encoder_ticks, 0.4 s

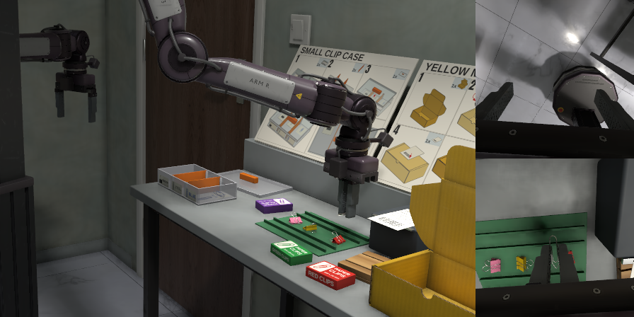R joints 3 16 57 63 -27 -77 -7, 299 -602 859, 0 0 -100, -43 -90 0, 10. L joints -3 -1 9 96 -1 -93 -8, 431 278 932, 0 0 -100, 0 -100 0, 110. Torso joints 945. Base. Camera -912 -1031 1274, 84 48 -24, 50 -86 4
2083,2229,2693,2767,1746,1175,1971,10,2011,2042,2149,3139,2040,995,1956,110,945,0,0,2048

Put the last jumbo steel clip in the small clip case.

2026,2093,2635,2959,1756,1124,2036,0,2011,2042,2148,3139,2040,995,1956,110,945,0,0,2048
